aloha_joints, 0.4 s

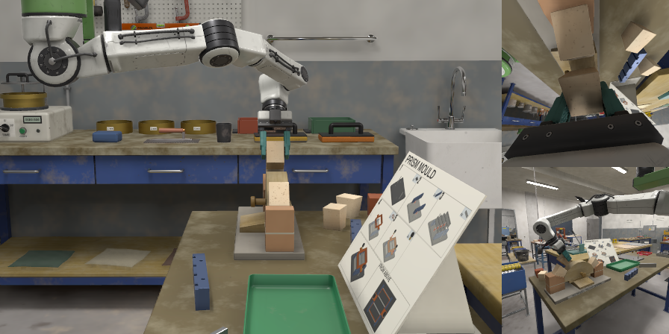R joints 0 99 -120 56 -83 101 -32, 864 155 1021, -8 -58 -81, 99 -14 0, 52. Torso joints 474. Base. Camera 577 -1455 1287, 13 97 -18, 99 -14 0
[-0.001, 1.729, -2.103, 0.970, -1.448, 1.771, -0.556, 0.56, 0.474, 0.000, 0.000, 0.000]

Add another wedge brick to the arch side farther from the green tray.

[-0.014, 1.693, -2.119, 0.943, -1.463, 1.752, -0.556, 0.45, 0.474, 0.000, 0.000, 0.000]
